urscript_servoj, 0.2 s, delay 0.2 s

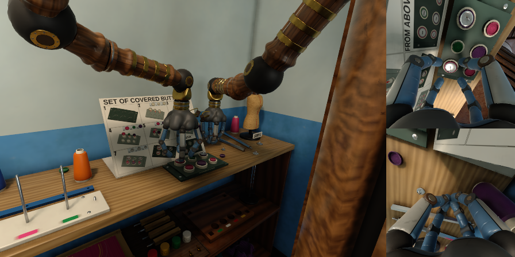R joints -20 32 43 61 -21 -86 1, 739 -286 27, 0 0 -100, 95 -30 0, 1, tips 0 -11 179, 13 0 180, 0 10 179, -14 0 180. L joints 22 54 -104 86 -127 76 -36, 578 -30 63, 0 0 -100, -32 -95 0, 61, tips 0 41 180, 41 0 179, 0 -40 179, -40 0 180. Torso joints 616. Base. Camera -100 281 392, 84 -45 -29, -46 -89 4
servoj([-0.3422, 0.5603, 0.7489, 1.0641, -0.3717, -1.4939, 0.0090]) # right
rq_move(253) # right
set_thumb([0.000, -0.011, 0.179]) # right
set_index([0.013, 0.000, 0.180]) # right
set_middle([0.000, 0.010, 0.179]) # right
set_ring([-0.014, 0.000, 0.180]) # right
servoj([0.3891, 0.9386, -1.8193, 1.4987, -2.2082, 1.3243, -0.6260]) # left
rq_move(175) # left
set_thumb([0.000, 0.041, 0.180]) # left
set_index([0.041, 0.000, 0.179]) # left
set_middle([0.000, -0.040, 0.179]) # left
set_ring([-0.040, 0.000, 0.180]) # left
set_torso([0.616])
set_base([0.000, 0.000, 0.0000])

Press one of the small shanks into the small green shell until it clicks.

servoj([-0.4595, 0.4342, 0.7755, 1.3375, -0.3007, -1.6500, 0.0041]) # right
rq_move(255) # right
set_thumb([0.000, -0.007, 0.177]) # right
set_index([0.004, 0.000, 0.175]) # right
set_middle([0.000, 0.004, 0.176]) # right
set_ring([-0.004, 0.001, 0.175]) # right
servoj([0.5735, 0.9834, -1.8704, 1.6777, -2.2014, 1.3817, -0.6417]) # left
rq_move(164) # left
set_thumb([0.000, 0.044, 0.179]) # left
set_index([0.045, 0.000, 0.179]) # left
set_middle([0.000, -0.045, 0.179]) # left
set_ring([-0.045, 0.000, 0.179]) # left
set_torso([0.615])
set_base([0.000, 0.000, 0.0004])
